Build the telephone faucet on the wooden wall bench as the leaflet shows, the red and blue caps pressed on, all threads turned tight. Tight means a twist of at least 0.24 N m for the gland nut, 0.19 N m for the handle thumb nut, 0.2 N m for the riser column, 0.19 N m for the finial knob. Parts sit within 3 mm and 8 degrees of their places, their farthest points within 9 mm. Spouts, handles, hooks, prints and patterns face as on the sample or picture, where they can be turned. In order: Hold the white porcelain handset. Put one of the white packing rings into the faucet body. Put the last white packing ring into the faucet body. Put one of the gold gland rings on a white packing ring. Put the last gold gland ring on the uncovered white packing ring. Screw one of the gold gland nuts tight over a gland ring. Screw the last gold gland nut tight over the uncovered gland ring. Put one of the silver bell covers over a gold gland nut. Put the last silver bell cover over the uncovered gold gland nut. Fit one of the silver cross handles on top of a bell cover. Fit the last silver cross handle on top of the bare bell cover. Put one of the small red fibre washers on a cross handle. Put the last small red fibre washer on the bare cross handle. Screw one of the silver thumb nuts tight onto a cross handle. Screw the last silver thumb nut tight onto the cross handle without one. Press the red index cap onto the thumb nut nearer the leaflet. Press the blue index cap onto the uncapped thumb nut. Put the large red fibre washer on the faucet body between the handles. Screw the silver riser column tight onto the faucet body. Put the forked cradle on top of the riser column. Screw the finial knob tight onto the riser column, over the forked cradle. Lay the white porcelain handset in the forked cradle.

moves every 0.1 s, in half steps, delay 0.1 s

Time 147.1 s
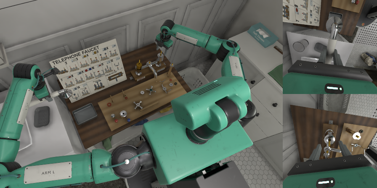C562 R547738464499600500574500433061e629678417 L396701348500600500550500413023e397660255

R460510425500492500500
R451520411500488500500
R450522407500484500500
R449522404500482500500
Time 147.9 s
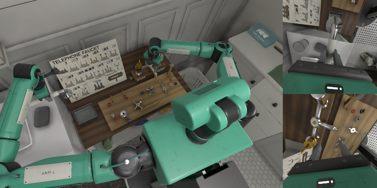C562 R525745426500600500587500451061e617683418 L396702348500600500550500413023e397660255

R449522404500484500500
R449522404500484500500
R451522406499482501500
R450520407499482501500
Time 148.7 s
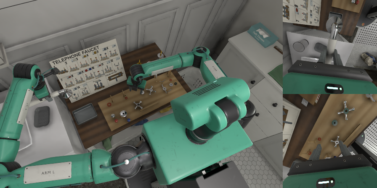C562 R502755387500600500597500474061e592691414 L396702348500600500550500413023e397660255

R451522406499482501500
R451522409500488500500
R454520414500492500500
R468520438
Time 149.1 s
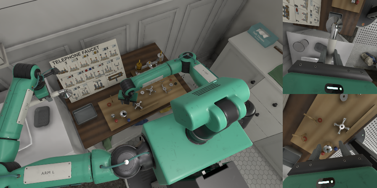C562 R489761364501600500599499486061e570698405 L396702348500600500550500413023e397660255

R483518465
R495512487
hold
R504498498
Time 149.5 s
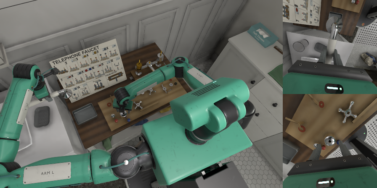C562 R485764357501600500599499487061e567700402 L396702348500600500550500413023e397660255

hold
hold
hold
hold
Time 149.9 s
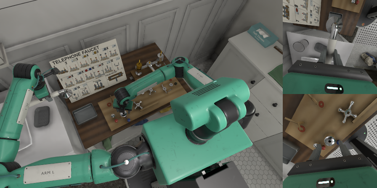C562 R485764357500600500599500487061e567700402 L396702348500600500550500413023e397660255

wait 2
R501506499
R501516499
R500530497
R500542497
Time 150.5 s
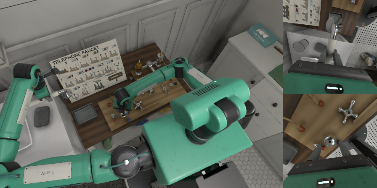C562 R485767357500600500599500488061e567702401 L396702348500600500550500413023e397660255

R503546497e498516490
R504540498
R503528500
R501516499
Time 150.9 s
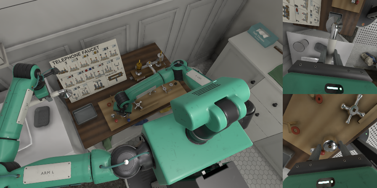C562 R485776357500600500599500488061e567705400 L396701348500600500550500413023e397660255

hold
R503500500
hold
hold
R504498498501500501460
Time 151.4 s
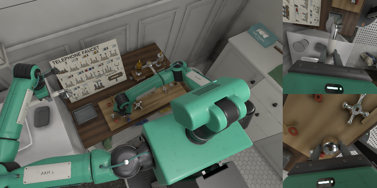C562 R485778357500600500599500488061e567706399 L396702348500600500550500413023e397660255

R504498498501500501460
R501498499500500500460
R501498499500500500490
R503490500500500500490
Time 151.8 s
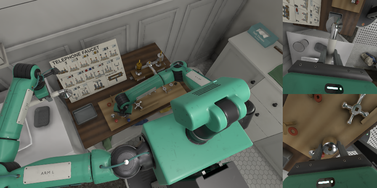C562 R485778357500600500599500488050e567706399 L396702348500600500550500413023e397660255

R504478501500500500490
R505458513
R510436531
R518428554
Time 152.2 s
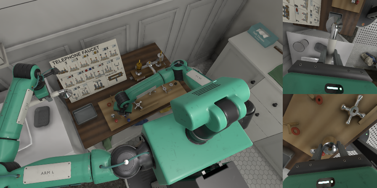C562 R485774358500600500599500488050e567703401 L396702348500600500550500413023e397660255

R524438574
R525444588
R526446592
R526448592
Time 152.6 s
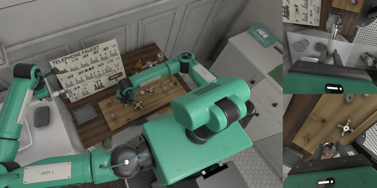C562 R490758376500600500599500488050e579692410 L396702348500600500550500413023e397660255

R526448590
R526448592
R526448592501498501500
R528448594
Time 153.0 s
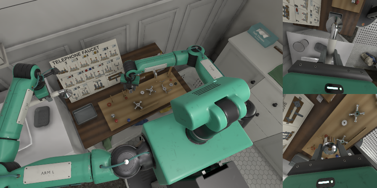C562 R494749395500600500599500488050e586687414 L396702348500600500550500413023e397660255

R526448592
R526448592
R528446591
R526450590
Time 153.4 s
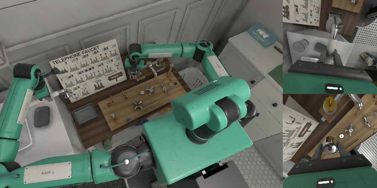C562 R500737416500600500599500488050e594679417 L396702348500600500550500413023e397660255

R525450588
R523458573
R516468550
R511482526
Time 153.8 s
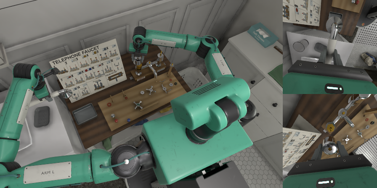C562 R505727435500600500599500488050e598673418 L396702348500600500550500413023e397660255

R506492508
R503496500
hold
hold
hold
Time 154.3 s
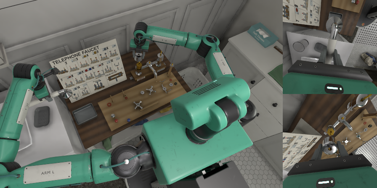C562 R506725439500600500599500488050e598672418 L396702348500600500550500413023e397660255

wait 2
R507502504
R510508509
R513516518
R516524521
R512534514
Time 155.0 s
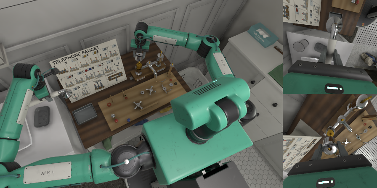C562 R507727441500600500599500488050e599673418 L396702348500600500550500413023e397660255

R507540504
R504540498
R501542499500500500500
R503542497
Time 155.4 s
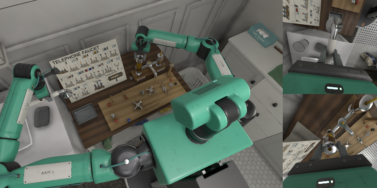C562 R508736443500600500599500488050e600677418 L396702348500600500550500413023e397660255

R504542498
R504542498
R503542497
R501540499
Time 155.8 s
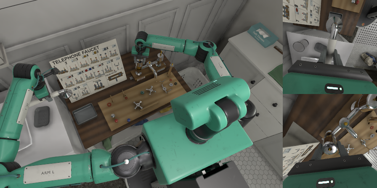C562 R508746443500600500599500488050e599682417 L396702348500600500550500413023e397660255

R501536499
R501524499
R504514498
R504504498
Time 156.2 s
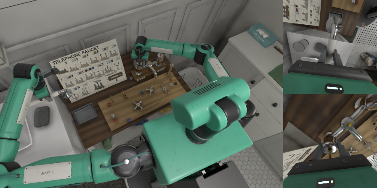C562 R508755443500600500599500488050e598687416 L396702348500600500550500413023e397660255

hold
hold
R503500497500500500511
hold
